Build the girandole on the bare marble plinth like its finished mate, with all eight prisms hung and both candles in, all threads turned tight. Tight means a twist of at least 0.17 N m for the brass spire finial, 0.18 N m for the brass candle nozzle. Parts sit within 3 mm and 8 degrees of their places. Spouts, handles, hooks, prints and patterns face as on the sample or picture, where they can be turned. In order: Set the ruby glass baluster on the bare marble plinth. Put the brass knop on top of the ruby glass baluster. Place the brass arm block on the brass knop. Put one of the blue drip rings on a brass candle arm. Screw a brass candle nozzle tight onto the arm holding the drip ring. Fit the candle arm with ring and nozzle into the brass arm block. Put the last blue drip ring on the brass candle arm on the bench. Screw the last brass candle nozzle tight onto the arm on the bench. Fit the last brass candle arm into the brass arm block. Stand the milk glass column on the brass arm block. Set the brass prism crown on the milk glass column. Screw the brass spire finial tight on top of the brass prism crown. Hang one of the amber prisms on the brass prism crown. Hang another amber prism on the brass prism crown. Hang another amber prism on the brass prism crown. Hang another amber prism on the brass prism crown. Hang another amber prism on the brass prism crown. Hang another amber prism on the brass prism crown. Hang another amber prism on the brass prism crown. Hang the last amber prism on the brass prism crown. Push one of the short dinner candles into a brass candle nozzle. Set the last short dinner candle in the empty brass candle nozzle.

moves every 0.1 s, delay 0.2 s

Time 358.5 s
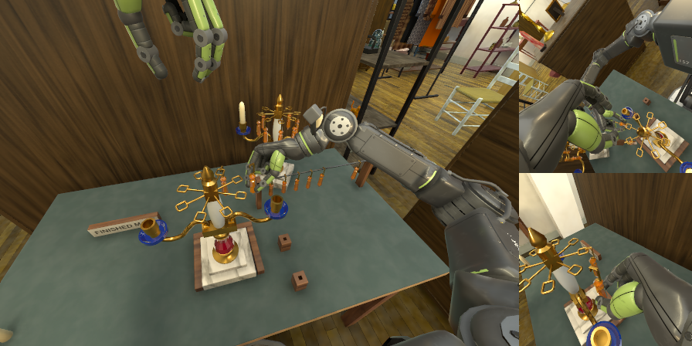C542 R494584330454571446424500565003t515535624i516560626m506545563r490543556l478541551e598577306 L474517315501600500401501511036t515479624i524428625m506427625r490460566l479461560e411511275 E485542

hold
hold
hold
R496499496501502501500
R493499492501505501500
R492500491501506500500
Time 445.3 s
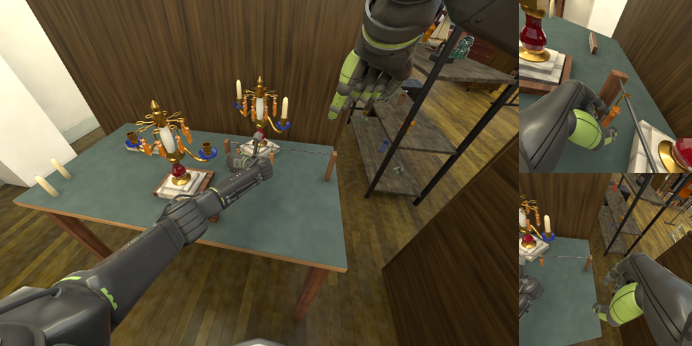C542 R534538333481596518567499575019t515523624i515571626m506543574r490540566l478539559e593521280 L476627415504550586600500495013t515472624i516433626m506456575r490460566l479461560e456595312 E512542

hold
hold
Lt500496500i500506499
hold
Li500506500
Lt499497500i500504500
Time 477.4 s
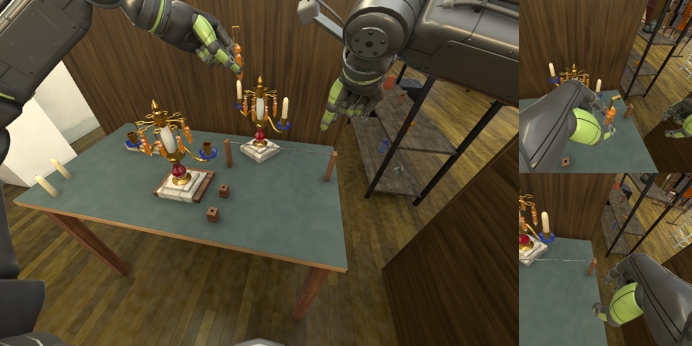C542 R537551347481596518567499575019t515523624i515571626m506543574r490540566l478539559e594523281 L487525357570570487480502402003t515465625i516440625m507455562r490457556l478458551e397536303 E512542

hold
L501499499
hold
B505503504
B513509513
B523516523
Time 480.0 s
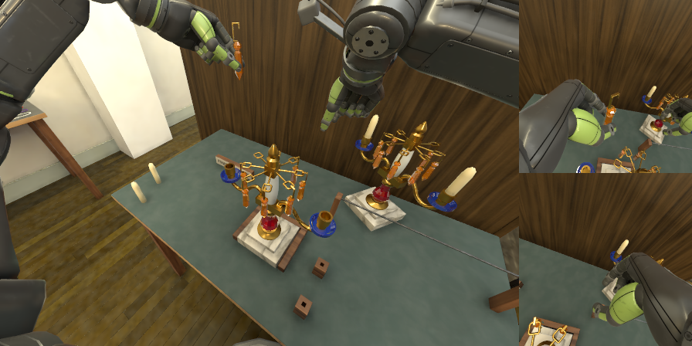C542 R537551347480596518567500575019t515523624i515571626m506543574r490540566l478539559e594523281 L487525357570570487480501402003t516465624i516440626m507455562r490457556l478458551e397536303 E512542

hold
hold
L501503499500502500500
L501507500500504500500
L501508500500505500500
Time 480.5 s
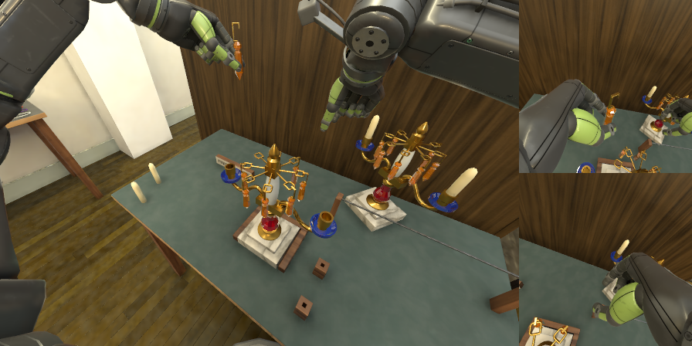C542 R537551347480596518567500575019t515523624i515571626m506543574r490540566l478539559e594523281 L487526357570570486479501402003t516465624i516440626m507455562r490457556l478458551e397537303 E512542

L501507500500505500500t499488496i502513495
L501507499500504500500
L501508499500505500500
L502513500500508500500
L502518501500511500500
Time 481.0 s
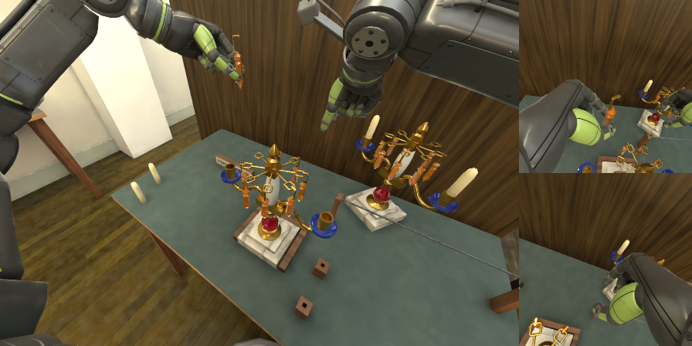C542 R537551347480596518567500575019t515523624i515571626m506543574r490540566l478539559e594523281 L487531357569570479470501405003t515466624i516441625m507455562r490457556l478458551e397540304 E512542

L502526501500514500500
L503533501500518500500
L503539502500522500500t502488496
L504543503500524501500e516519513
L504545502500525501500
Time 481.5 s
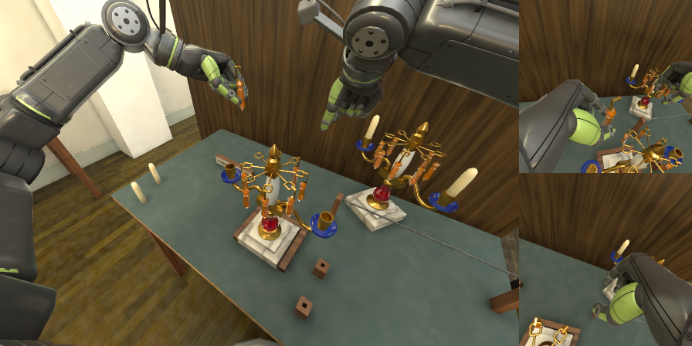C542 R537551347481596518567500575019t515523624i515571626m506543574r490540566l478539559e594523281 L488547358559570460443501418003t514466624i516441625m507455562r490457556l478458551e400550308 E512542

L505546501501525500500
L505547500501525500500
L506544498501524501500
L508540493500521501500
L510534488500517501500
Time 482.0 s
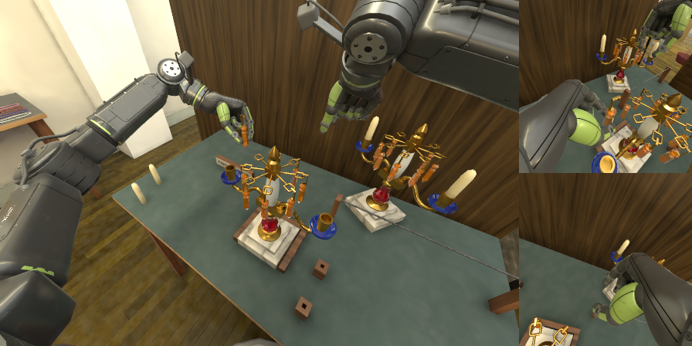C542 R537552347481596518567500575019t515523624i515571626m506543574r490540566l478539559e594524281 L489574358535570438412501452003t515466624i516441625m507455562r490457556l478458551e414562315 E512542

L512521484501510500500
L512509482501504500500
L507502487
hold
hold
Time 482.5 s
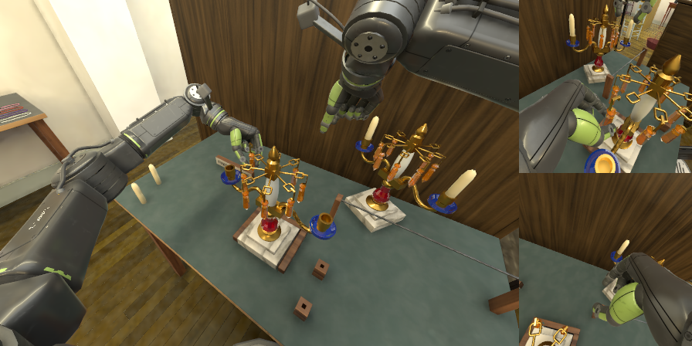C542 R537552347480596518567500575019t515523624i515571626m506543574r490540566l478539559e594523281 L494585351523571433405500467003t515466624i516441625m507455562r490457556l478458551e418567317 E512542

hold
hold
L501499498
L502499498
L502499499e501498501
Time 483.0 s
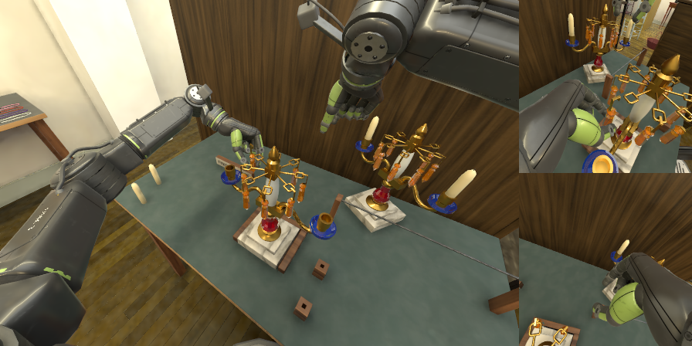C542 R537552347480596518567500575019t515523624i515571626m506543574r490540566l478539559e594524281 L494585351523571433406500467003t515466624i516441625m507455562r490457556l478458551e418567317 E512542

Le501496502
hold
hold
L502499494500500501500
L504499490500501501500
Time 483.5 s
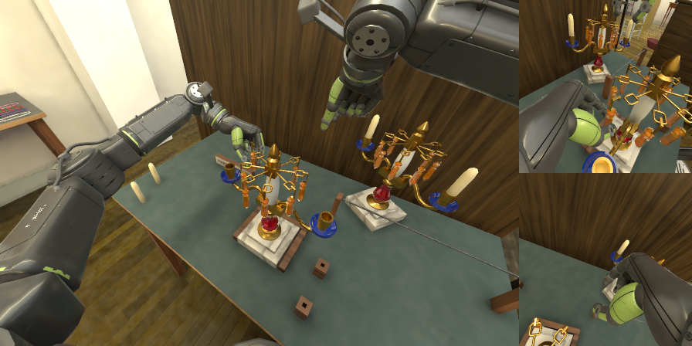C542 R537550347480596518567500575019t515523624i515571626m506543574r490540566l478539559e594523281 L494583351524570433406500467003t515466624i516441625m507455562r490457556l478458551e418565317 E512542

L505499489500501502500
L505499489501501502500
L504499491
L503500494
L502503497
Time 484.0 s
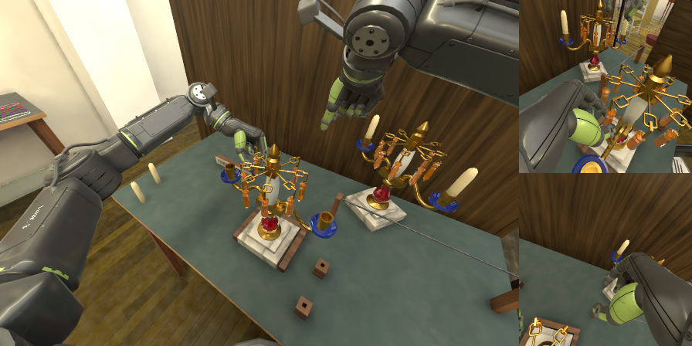C542 R537550347480596518567500575019t515523624i515571626m506543574r490540566l478539559e594523281 L496583346521572433405498469003t515466624i516441625m507455562r490457556l478458551e416565316 E512542

L501505499
L500506500
L500505500
L500503499
hold
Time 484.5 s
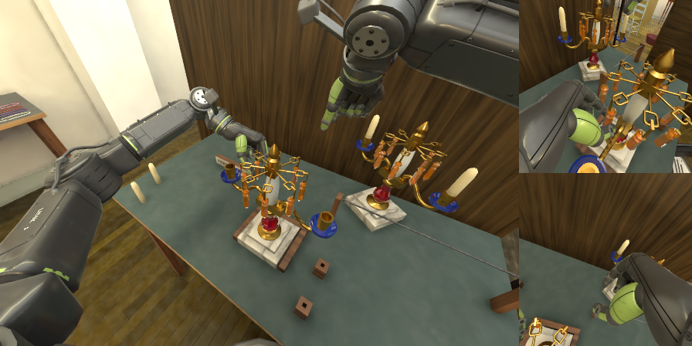C542 R537551347480596518567500575019t515523624i515571626m506543574r490540566l478539559e594523281 L497586346521571433405498469003t515466624i516441625m507455562r490457556l478458551e416567316 E512542

hold
hold
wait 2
L500500499
hold
hold
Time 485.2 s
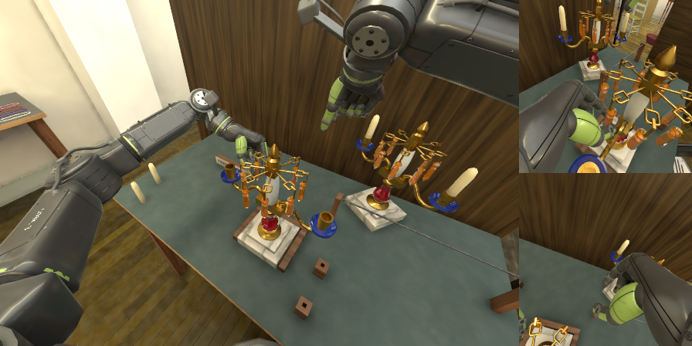C542 R537550347480596518567500575019t515523624i515571626m506543574r490540566l478539559e594523281 L497587346521571433405498469003t515466624i516441625m507455562r490457556l478458551e416567316 E512542

Lt501490497i501509497
Lt500497499i500503499
Lt500501500i500499500
Lt500503500i500497500
Lt500505500i500495500
Lt500511500i500489500m500501505r500502504l501502503
Lt500508500i500491500m500501504r500501504l500501503
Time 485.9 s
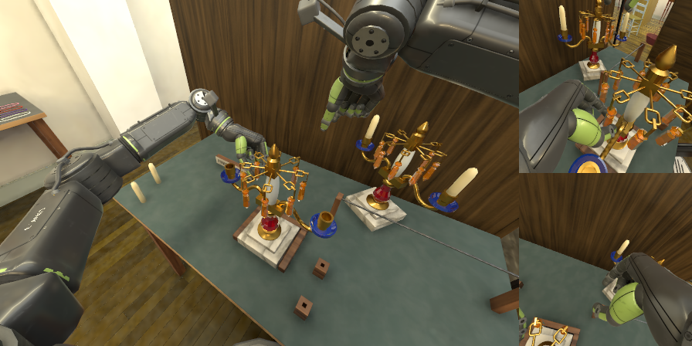C542 R537550347480596518567500575019t515523624i515571626m506543574r490540566l478539559e594523281 L497587346521571433405498469007t515469624i516439625m507455562r490457556l478458551e416567316 E512542

Lm500501509r500502507l501502505
Li499499500l500501503
Lm499500506r500500504
L500498500r500500502l500500502
L497496508m500500502r500500502
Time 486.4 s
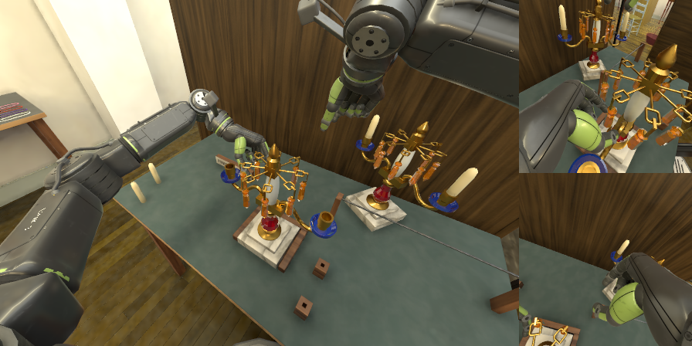C542 R537550347480596518567500575019t515523624i515571626m506543574r490540566l478539559e594523281 L497587346521571433405498469019t515477624i515429625m507457572r490460563l478460556e416567316 E512542

L494494518
L492490525r500500502l500500502
L492487526
L493487523
L494489517
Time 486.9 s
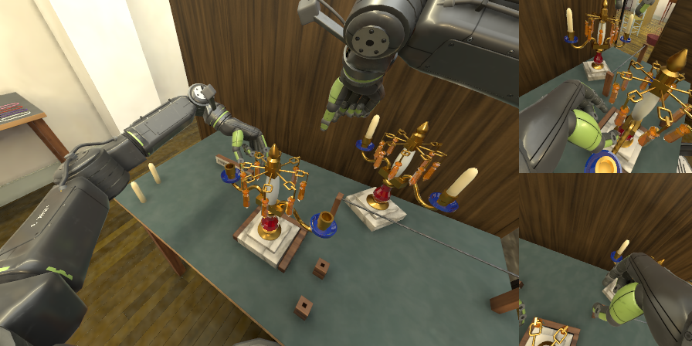C542 R537550347481596518567500575019t515523624i515571626m506543574r490540566l478539559e594523281 L494584355521571433405498468019t515477624i515429625m507457574r490459566l478460559e423564319 E512542

L497493509
hold
L500499498500500500500
hold
hold
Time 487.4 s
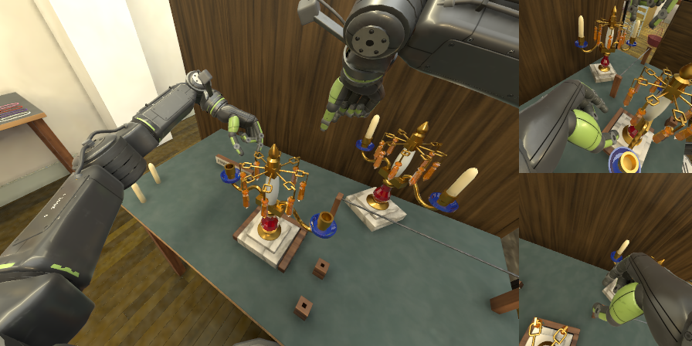C542 R537550347480596518567500575019t515523624i515571626m506543574r490540566l478539559e594523281 L491581362521571433405498469019t515477624i515429625m507457574r490459566l478460559e429560321 E512542

hold
Lt500504501i501495502m499500505
Lt499514502i500484502m498494523
Lt500526501i503475501m498472544
Lt500529498i506475498m501448544
Lt500521496i504484497m502448527
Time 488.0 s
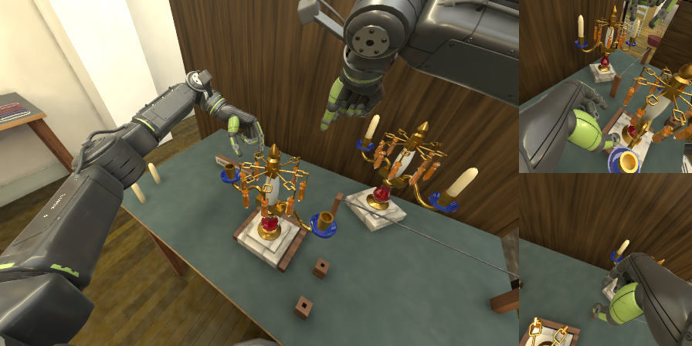C542 R537550347480596518567500575019t515523624i515571626m506543574r490540566l478539559e594523281 L491581362521571433405498469044t515491627i517412628m505452598r490459566l478460559e429560321 E512542

Li503491497m501466508
Lt500504499i503494498m500482500
hold
hold
Lm500498500
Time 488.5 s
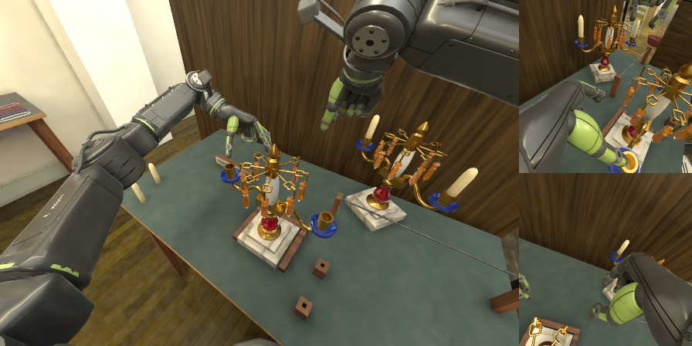C542 R537550347480596518567500575019t515523624i515571626m506543574r490540566l478539559e594523281 L491581362521571433405498469096t515512623i523398625m506395625r490459566l478460559e429560321 E512542

L498499499t500495501i501504500m500506500
L489501502502497501500t500489501i501510500m500512500
L477504506505494502500t500485501m500512500
L465507509507491502500t500487500i500505498m500512500e468499490
L457508510508489503500t500488500i500507499m500512500
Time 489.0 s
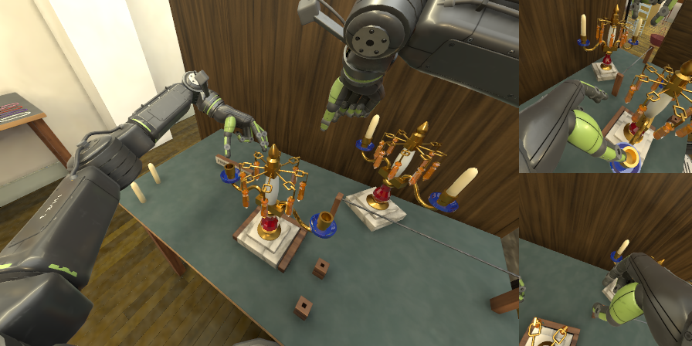C542 R537551347480596518567500575019t515523624i515571626m506543574r490540566l478539559e594523281 L486582363523574436407498464080t515502624i524408626m506405625r490459566l478460559e424561319 E512542

L451509512509487504500t500487500i500511500m500512500
L449511514510486505500t500487500i500513500m500512500
L448511514510486506500t500489500i500512500m500512500
L449511514509486506500t500491500i500512500m500512500
L449511514509486507500t500499500i500501500m500501500r500500499e475499483
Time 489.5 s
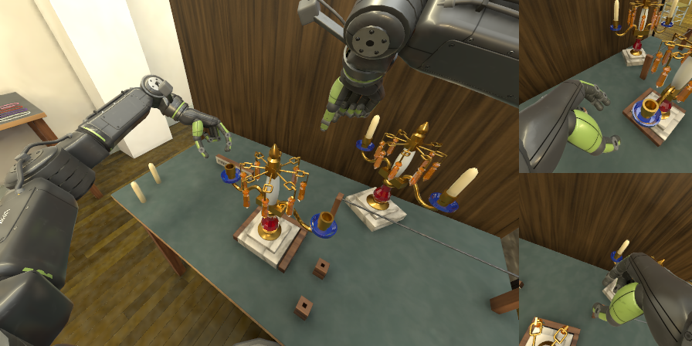C542 R537551347480596518567500575019t515523624i515571626m506543574r490540566l478539559e594523281 L460588372529585456418499443045t515482624i524422625m506423625r490459566l478460559e404562310 E512542

L449511514508487507500t500494499i500503499m500503499r500500498l501500499e479498483
L449510514508486508500t500497500i500503500m500502500r500501500l501501500e481497484
L449511514508486508500t500498500i500503500m500503500e483498484
L449512514508486508500t501495499i499505500m500504499r500500499l500500499
L449512514507486509500t500499500i500501500m500501500r500499500l500499500
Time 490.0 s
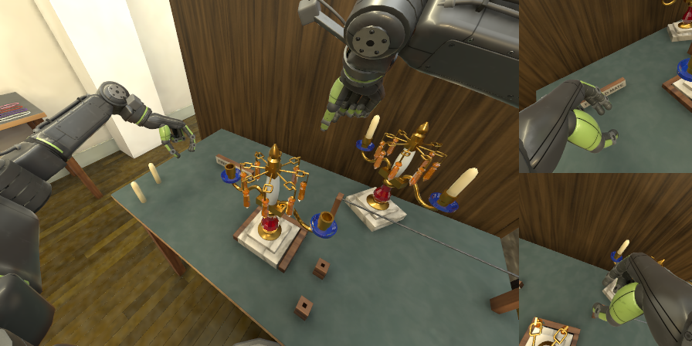C542 R537551347480596518567500575019t515523624i515571626m506543574r490540566l478539559e594523281 L432595381526594478436499423032t515476624i524429625m506430625r490460566l479461559e392561301 E512542

L451512514506486510500t500494499i500503499m500503499r500499499l500500499
L451512515506486510500t499502501i500499500m500499501r500500501l500500501
L451513515506486510500
L452513514505486510500i500499501
L456514512504487510500
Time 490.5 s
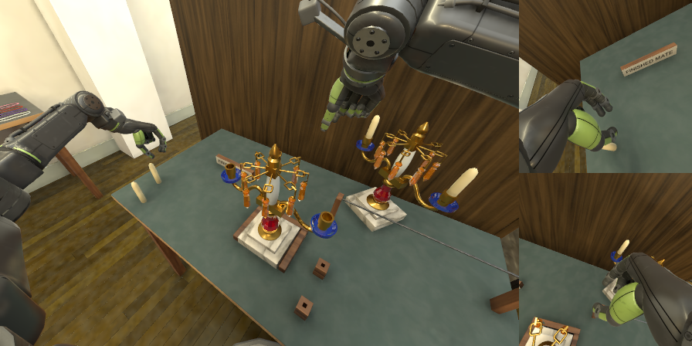C542 R537551347481596518567500575019t515523624i515571626m506543574r490540566l478539559e594523281 L403603390513599494459500409028t515474624i523431625m506431625r490460566l479461559e388561297 E512542

L464515511504489509500
L483516506503493506500e501501501
L499516500501497503500e499501499
L504509498e500503499
hold
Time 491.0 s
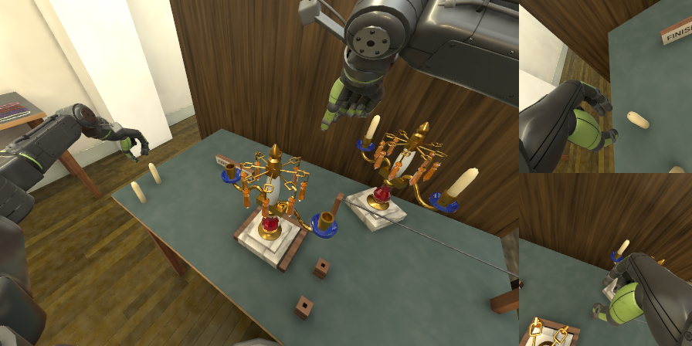C542 R537551347481596518567500575019t515523624i515571626m506543574r490540566l478539559e595523281 L388613395501600500474500403030t515476625i524431626m506431625r490460566l479461560e389562297 E512542

hold
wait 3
L502497499
hold
hold
hold
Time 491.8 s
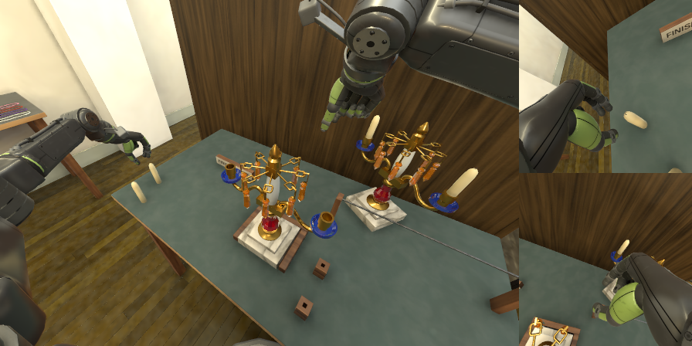C542 R537551347481596518567500575019t515523624i515571626m506543574r490540566l478539559e595523281 L389613395501600500474500403030t515476625i524431626m506431625r490460566l479461560e389563297 E512542

L509502496
L517507494501499500500
L517512493
L513515495
L508516497
L505515498
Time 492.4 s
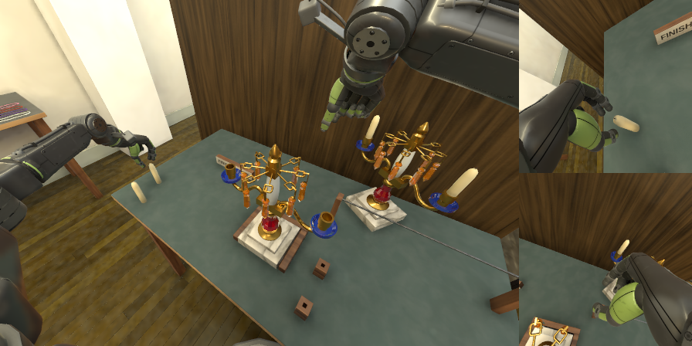C542 R537551347480596518567500575019t515523624i515571626m506543574r490540566l478539559e595523281 L394618393501600501475501403030t515476625i524431626m506431625r490460566l479461560e386565295 E512542

L502508498
hold
L501498499
L501498499
Lt500494500i500506500m500505500
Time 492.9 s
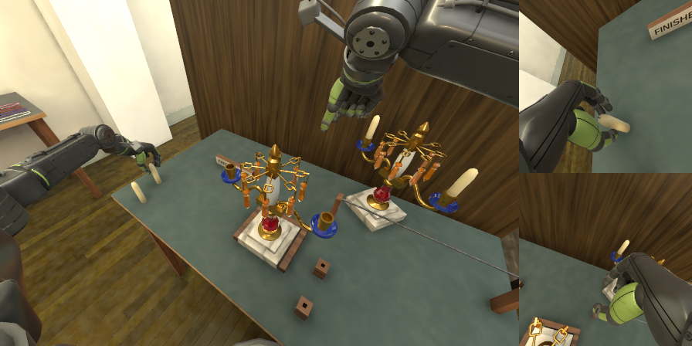C542 R537551347481596518567500575019t515523624i515571626m506543574r490540566l478539559e594523281 L396623393501600501475501403030t515476625i524431626m506431625r490460566l479461560e387567295 E512542

hold
Lt500494500i500506500m500506500
Lt500495500i500506500m500506500
Lt500495500i500506500m500505500
Lt500495500i500506500m500506500
Lt501495499i500503499m500503499
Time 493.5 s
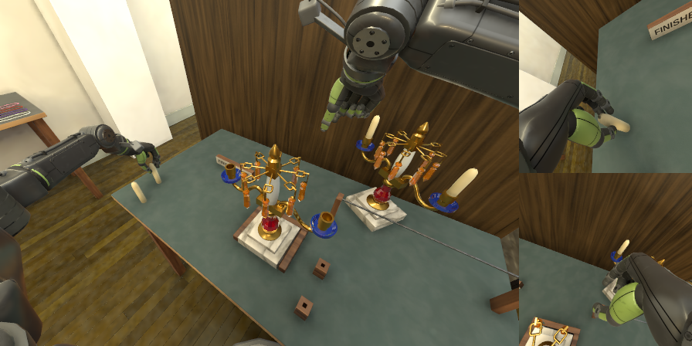C542 R537551347481596518567500575019t515523624i515571626m506543574r490540566l478539559e595523281 L396623393501600501475501403015t515469625i524440626m506438626r490460566l479461560e387567295 E512542

Lt502485495i499507497m500507497r500500498l500500498
Lt503475490i498511495m500510494r500500497
Lt503473489i497513495m500512494l501500497
Lt503473489i497514495m499513494r500500497
Lt502474490r500500497l501499498
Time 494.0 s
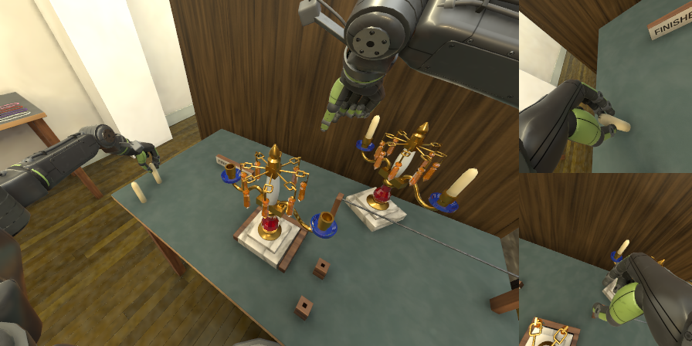C542 R537551347481596518567500575019t515523624i515571626m506543574r490540566l478539559e595523281 L396623393501600501475501403011t515466624i524441625m506440626r490460564l478461558e387567295 E512542

Ll501500498
Lr500500497l500500498
hold
L501496499m501514494r499500497l500500498
L502486498
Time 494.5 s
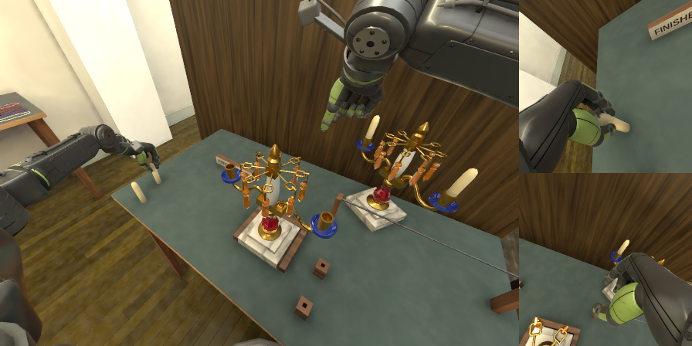C542 R537551347481596518567500575019t515523624i515571626m506543574r490540566l478539559e595523281 L396623393501600501475501403010t515466624i524442626m505440626r491460560l479460554e387567295 E512542

L504475497r500499498l500499498
L515467491500502500500
L528464485500504500500
L536464481500504500500t504475490m498515493r499499499l500499499
L540465479499505499500
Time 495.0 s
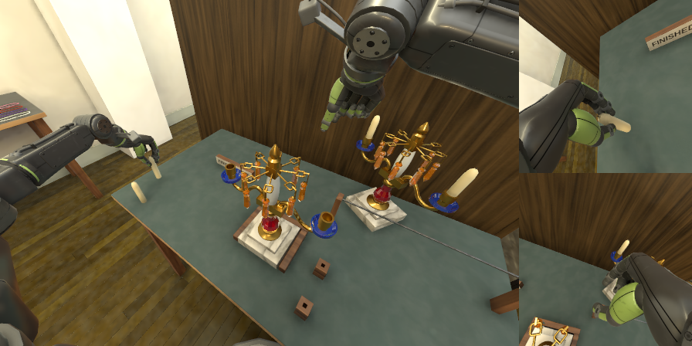C542 R537551347481596518567500575019t515523624i515571626m506543574r490540566l478539559e595523281 L402611390501600501473501404010t515466624i525442626m507439626r491459557l479459552e384562291 E512542

L542465478499505499500e496489496
L542466478499505499500r500498499e498489498
L543466478499506499500e500491501
L544467478499506499500e503492504
L544468478500505499500
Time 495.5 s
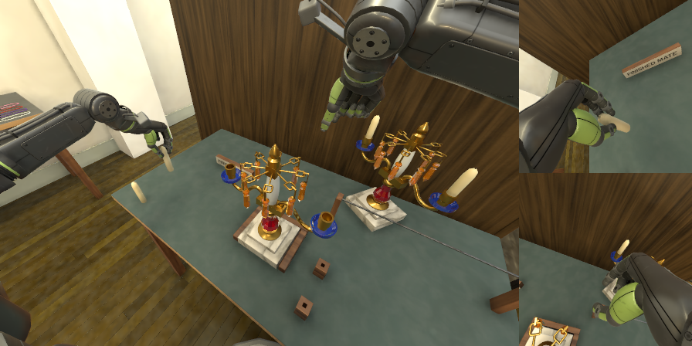C542 R537551347480596518567500575019t515523624i515571626m506543574r490540566l478539559e594523281 L424592379502600500464501407010t516466624i524442626m505440626r490457556l478459551e381557289 E512542

L544467477500505499500
L543467477499506499500
L545467477499506499500
L545468477499505499500t502474490
L544469477499505499500e516485516
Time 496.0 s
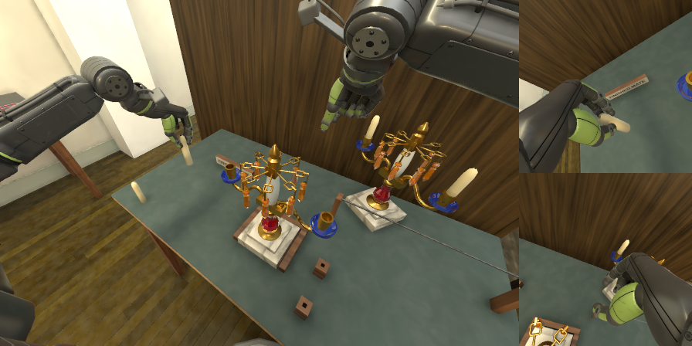C542 R537551347481596518567500575019t515523624i515571626m506543574r490540566l478539559e594523281 L448575367504600499454501411010t516466624i524442626m505440626r490457556l478459551e385552294 E512542

L544470477500506499500
L544472477500506499500
L542477478499505499500
L537486481499504500500
L523501488500503500500
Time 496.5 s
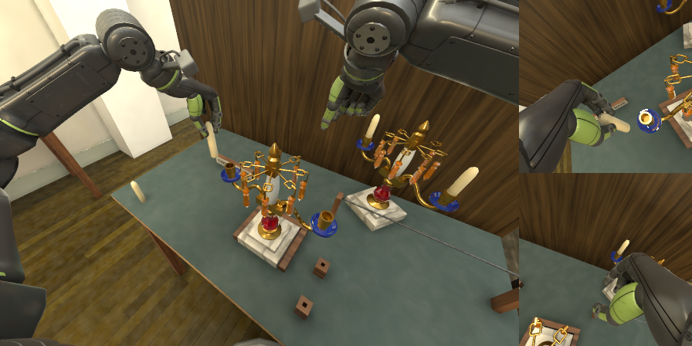C542 R537550347480596518567500575019t515523624i515571626m506543574r490540566l478539559e594523281 L472560355505600498446501416010t515466625i524442626m505440626r490457556l478459551e395544303 E512542

L508514495
L501513498
hold
L500499499
hold
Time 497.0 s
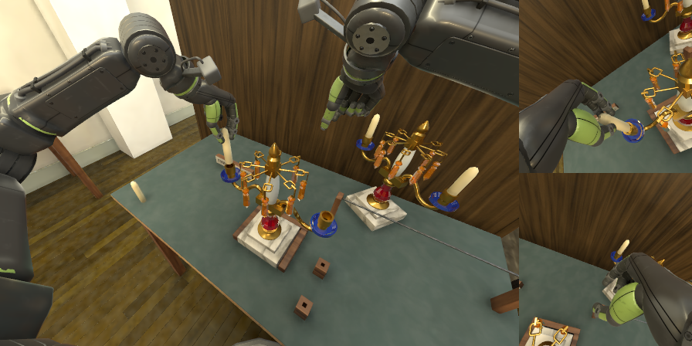C542 R537550347481596518567500575019t515523624i515571626m506543574r490540566l478539559e594523281 L478563352505600497443501418010t515466625i524442626m505440626r490457556l478459551e397545305 E512542

hold
Lt501475489
L500499499
hold
L500499499
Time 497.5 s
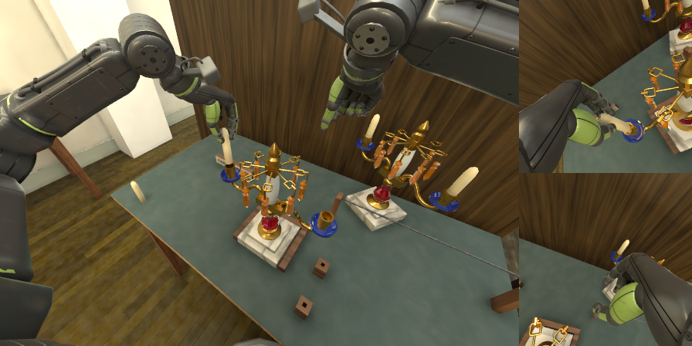C542 R537550347480596518567500575019t515523624i515571626m506543574r490540566l478539559e594523281 L478563352505600497443501418010t515466624i524442625m505440626r490457556l478459551e397545305 E512542

hold
L501499499
hold
L501500499
L500502499501500499500
L500504499501500498500
L500504499
L501503499501500499500
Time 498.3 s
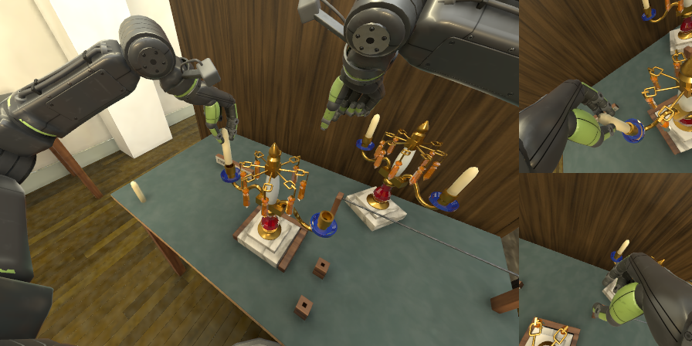C542 R537550347480596518567500575019t515523624i515571626m506543574r490540566l478539559e594523281 L477564352506600498444502418010t515466624i524442625m505440626r490457556l478459551e396546304 E512542

L501504498
L501504498
L501504499
L500504500t502475490i497514494
L500506500499500499500
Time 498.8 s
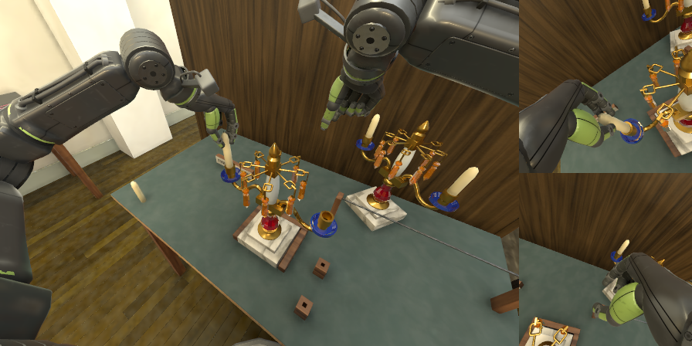C542 R537550347480596518567500575019t515523624i515571626m506543574r490540566l478539559e594523281 L477567352507600499444503418010t515466624i524442625m505440626r490457556l478459551e395548304 E512542

L500507499
L499508499499500499500
L500509499
L501510499498500500500
L501511499498500500500
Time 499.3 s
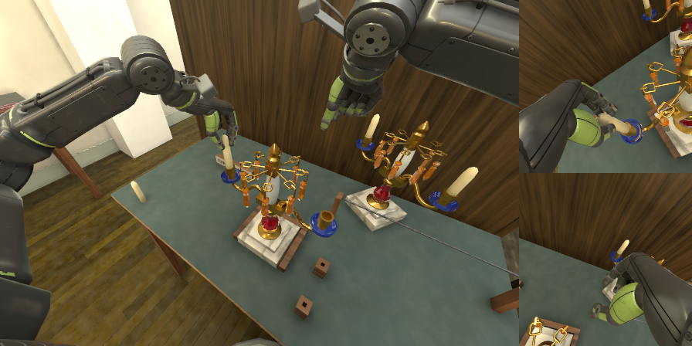C542 R537550347480596518567500575019t515523624i515571626m506543574r490540566l478539559e594523281 L477569353509600499444504417009t514466624i525443625m505440625r490457556l478459551e394549303 E512542

L501513499
L500514499
L500515498t504474490i497511496m501512495
L501498499499500500500
L502497499
